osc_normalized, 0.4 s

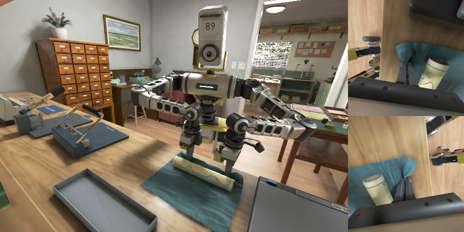R 390 7 818, 0 0 -100, -98 21 0, 3. L 426 175 817, 0 0 -100, 98 -21 0, 3. Base. Camera 980 155 1224, -88 -34 -34, -38 93 4

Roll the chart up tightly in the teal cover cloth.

[0.032, -0.004, 0.101, 0.000, 0.000, 0.000, 0.92, 0.027, -0.007, 0.100, 0.000, 0.000, 0.000, 0.91, 0.000, 0.000, 0.000]
